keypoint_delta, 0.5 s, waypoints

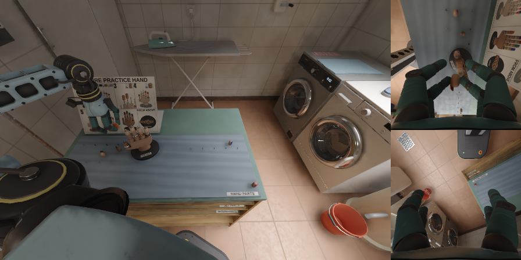R 347 175 54, 0 100 0, -88 0 48, 112, tips 19 -66 131, 19 66 131, -19 66 131, -19 -66 131. L -323 406 376, 1 100 0, -3 0 100, 32, tips 19 24 131, 19 -24 131, -19 -15 130, -19 14 129. Base. Head 29 49. Camera 631, 0 75 66, 100 0 0

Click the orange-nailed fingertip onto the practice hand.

R500500500i500500500m500500500r500500500 L489569504497499497497499506t500500500i500500500m500511495r500489495 B500500500
